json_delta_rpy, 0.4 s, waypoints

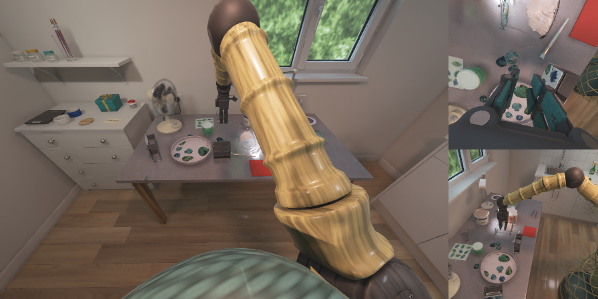R 901 -373 987, 0 1 -100, -94 34 0, 26. Base. Head -24 42. Camera 128 -35 1489, 68 -30 -67, -41 -91 0

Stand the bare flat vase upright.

{"arm": {"position": {"x": 21.5, "y": -13.2, "z": 1.2}, "rotation": {"roll": -0.1, "pitch": -0.5, "yaw": 0.0}}}
